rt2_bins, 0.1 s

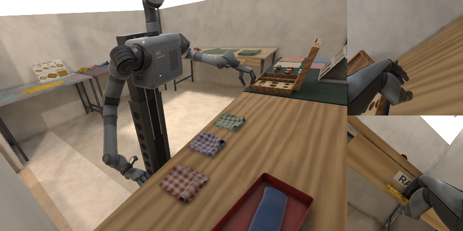R 255 -390 696, 65 -2 -76, 76 -2 65, 19, tips 17 28 123, 25 65 125, 6 64 125, -14 64 121. L 411 472 963, 21 3 -98, -96 -19 -21, 28, tips 17 -25 124, 26 -69 125, 6 -69 125, -15 -69 121. Base. Camera 749 -716 1379, -58 66 -47, 78 61 -11

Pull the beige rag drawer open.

0 128 128 128 128 128 128 223 128 128 128 128 127 128 128 127 128 128 131 128 128 128 128 128 128 128 181 128 128 128 128 128 128 128 128 128 128 128 128 128 128 128
